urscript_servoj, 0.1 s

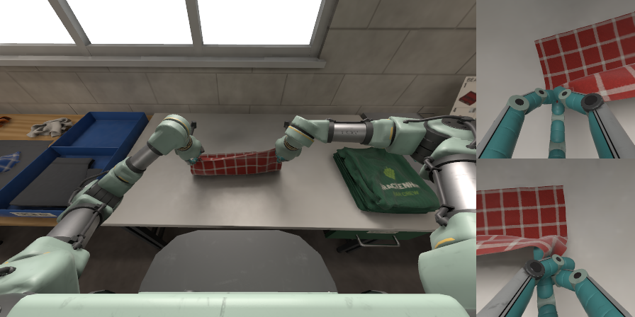R joints 88 40 -103 111 -147 84 -6, 557 -181 965, 43 0 -90, -45 -87 -22, 31, tips 0 19 134, -29 1 127, 5 -22 131. L joints 49 31 -46 111 86 -130 -152, 556 182 965, 43 1 -90, 29 -95 13, 0, tips 0 4 147, 1 -5 144, -13 -3 148. Torso joints 433. Base. Head 0 49. Camera 105 0 1466, 66 0 -75, 0 -100 0
servoj([1.5399, 0.7009, -1.7892, 1.9424, -2.5585, 1.4721, -0.0963]) # right
rq_move(199) # right
set_thumb([0.000, 0.019, 0.134]) # right
set_index([-0.029, 0.001, 0.127]) # right
set_middle([0.005, -0.022, 0.131]) # right
servoj([0.8622, 0.5381, -0.8056, 1.9430, 1.5050, -2.2741, -2.6598]) # left
rq_move(255) # left
set_thumb([0.000, 0.004, 0.147]) # left
set_index([0.001, -0.005, 0.144]) # left
set_middle([-0.013, -0.003, 0.148]) # left
set_torso([0.433])
set_base([0.000, 0.000, 0.0000])
set_head([0.0002, 0.8497])

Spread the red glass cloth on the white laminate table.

servoj([1.4882, 0.7190, -1.8149, 2.0133, -2.6120, 1.4810, -0.0379]) # right
rq_move(173) # right
set_thumb([0.000, 0.027, 0.126]) # right
set_index([-0.030, -0.017, 0.117]) # right
set_middle([0.027, -0.015, 0.117]) # right
servoj([0.7792, 0.5641, -0.8125, 2.0132, 1.4911, -2.2678, -2.6861]) # left
rq_move(165) # left
set_thumb([0.000, -0.028, 0.120]) # left
set_index([-0.030, 0.017, 0.108]) # left
set_middle([0.031, 0.018, 0.106]) # left
set_base([0.000, 0.000, 0.0002])
